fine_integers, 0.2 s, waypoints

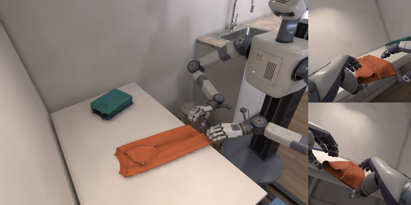R 502 -35 796, 71 39 -59, 64 0 77, 81, tips 15 -1 125, 21 94 125, 4 94 126, -13 95 122, -27 96 107. L 496 88 816, 59 -40 -70, -76 2 -65, 51, tips 15 -14 124, 21 -80 126, 4 -80 125, -12 -80 122, -28 -83 110. Base. Camera 995 637 1567, -27 -76 -59, -92 39 -8
50176,-3517,79589,16254,19535,11953,8074,1477,-127,12491,2143,9448,12549,374,9446,12568,-1298,9512,12202,-2735,9589,10662,49587,8824,81596,-17438,20773,-11036,5085,1462,-1399,12420,2131,-7969,12564,420,-8001,12516,-1205,-8044,12198,-2793,-8251,10955,0,0,0

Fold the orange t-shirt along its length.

50577,-3230,78759,15661,19263,12334,8661,1477,-427,12491,2143,9748,12549,374,9746,12568,-1298,9812,12202,-2735,9789,10562,49689,8764,81216,-17255,20762,-11254,5098,1468,-1382,12420,2128,-7985,12565,422,-8010,12516,-1202,-8061,12200,-2786,-8260,10953,-2,1,-3
